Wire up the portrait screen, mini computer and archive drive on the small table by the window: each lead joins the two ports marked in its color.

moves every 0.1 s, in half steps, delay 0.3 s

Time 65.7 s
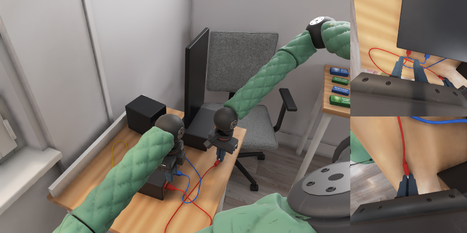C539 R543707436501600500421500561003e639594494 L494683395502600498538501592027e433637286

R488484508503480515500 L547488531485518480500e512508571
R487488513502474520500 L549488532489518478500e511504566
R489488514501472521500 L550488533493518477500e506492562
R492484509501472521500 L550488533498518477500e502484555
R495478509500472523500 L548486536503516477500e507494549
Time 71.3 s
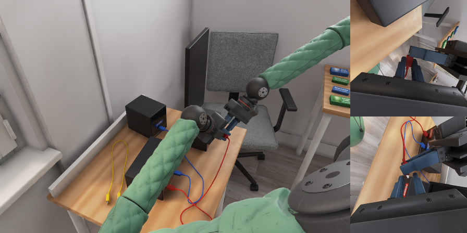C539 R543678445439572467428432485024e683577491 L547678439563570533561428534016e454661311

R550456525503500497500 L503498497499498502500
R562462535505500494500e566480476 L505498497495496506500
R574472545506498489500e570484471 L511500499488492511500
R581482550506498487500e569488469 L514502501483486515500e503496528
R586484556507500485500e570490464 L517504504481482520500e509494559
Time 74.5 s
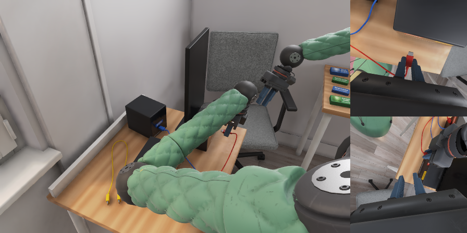C539 R586662471456586476416450478024e727570470 L550687453483598508541500591016e471649361

L487528503494500488500
L481540505491500482500
L479546506491500480500
L478542508491498480500
L479528506494500488500
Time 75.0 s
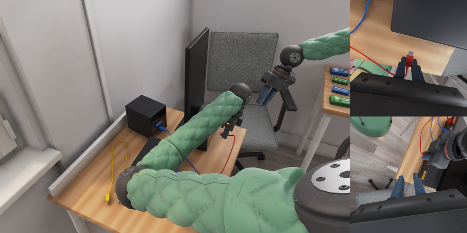C539 R586662471456586476416450478024e727570470 L549692454490599504541500591016e470651359

L479514506498500493500
L486502504
L492498501
L493496502
L490496502
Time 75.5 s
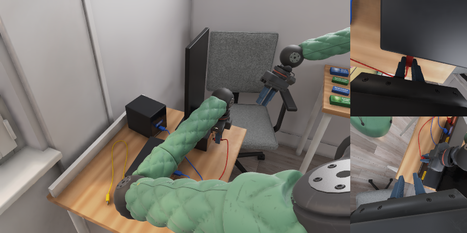C539 R586662471456586476416450478024e727570470 L543701457502600498540501592016e470655354

L489498501502500501500
L485498503
L481498505500500503500
R498498499 L478498508502500504500
L475498508
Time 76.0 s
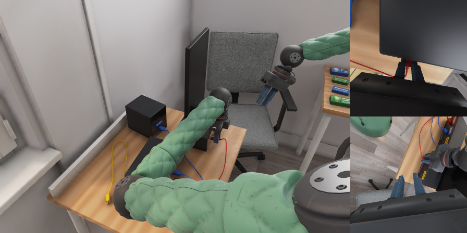C539 R586662471456586476416450478024e727570470 L542701457503600498541500591016e469654354

L475498508
L478500508
hold
hold
hold
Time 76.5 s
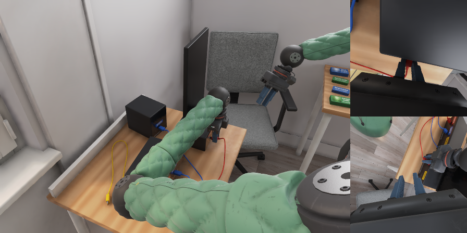C539 R586662471456586476416450478024e727570470 L540700458503600498542500591016e469654354

hold
L494502501
L500498497500500500500
L504496495
L509496492502500501500
L516496490505502507500
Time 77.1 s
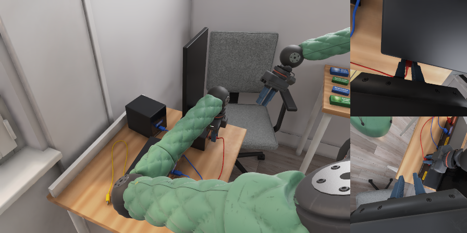C539 R586662472456586476416450478024e727570470 L539700458502600498541501591016e468653354

L523494485508502512500
L519490487512502520500
L513490490512504523500
L511494493509504518500
L507496495504502511500
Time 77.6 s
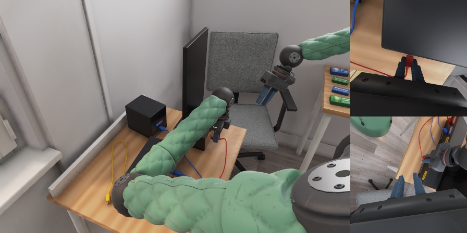C539 R585662472456586476416450478024e727570470 L542700457497600501542500591016e469653355

hold
L500496497502500501500
hold
hold
L493506499
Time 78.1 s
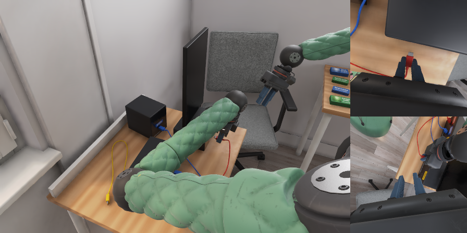C539 R586662472456586476416450478024e727570470 L544698456483598508544500590016e469651357

L485514503497498500500
L482510506
L485502506500500500500
L489498504
L493498499
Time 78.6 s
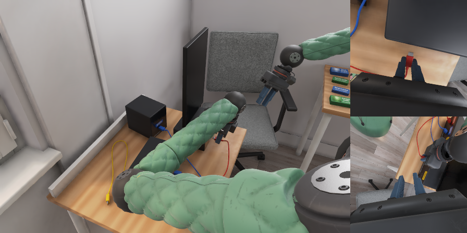C539 R586662472456586476416450478024e727570470 L542700456483598508543501590016e469651357

L493496499
L492496501
L489498504
L487498503502500501500
L487496503
